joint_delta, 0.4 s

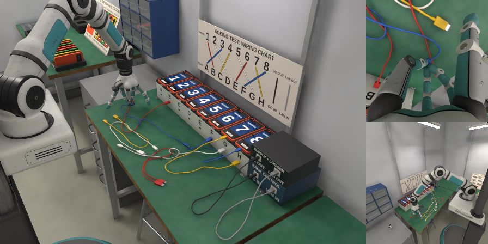R joints -38 51 90 0 38 -33, 519 362 51, 0 0 -100, 33 94 0, 6, tips 0 -10 145, 100 -32 140, 6 10 144, -6 10 145, -89 -29 145. Torso joints 737. Base. Camera 38 -933 861, 42 71 -57, 85 -52 -1

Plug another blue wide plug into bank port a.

R500500500500500500494t500515490i500500500m493490493r508488491l500500500 B500500500
